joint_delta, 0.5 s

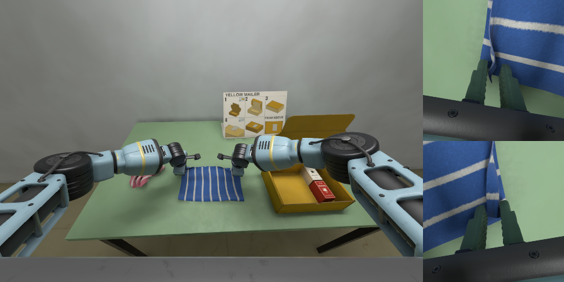R joints 92 17 -119 73 68 -49 -16, 568 -124 824, 34 -1 -94, 94 -4 34, 18. L joints 82 23 -102 72 60 -56 -30, 575 145 820, 33 -1 -94, -94 3 -34, 17. Torso joints 506. Base. Head 0 42. Camera 113 0 1438, 74 0 -67, 0 -100 0

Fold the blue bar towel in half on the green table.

R506505500515484498516507 L502506497519480499520508 B500500500
